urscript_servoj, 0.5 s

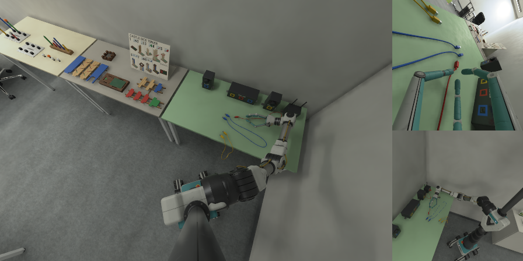R joints 6 48 31 58 102 -94 -30, 474 -585 47, 59 69 -42, 80 -40 45, 23, tips 0 -18 199, 15 9 199, -16 9 199. Torso joints 397. Base. Camera 45 -29 1098, 38 -10 -92, -28 -96 -1
servoj([0.1062, 0.8460, 0.5383, 1.0101, 1.7763, -1.6324, -0.5165])
rq_move(221)
set_thumb([0.000, -0.018, 0.199])
set_index([0.015, 0.009, 0.199])
set_middle([-0.016, 0.009, 0.199])
set_torso([0.397])
set_base([0.000, 0.000, 0.0000])

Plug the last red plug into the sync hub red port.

servoj([0.2643, 0.8141, 0.3939, 0.9315, 1.7200, -1.6544, -0.5664])
rq_move(244)
set_thumb([0.000, -0.014, 0.199])
set_index([0.012, 0.007, 0.199])
set_middle([-0.012, 0.007, 0.199])
set_base([0.000, 0.000, -0.0001])
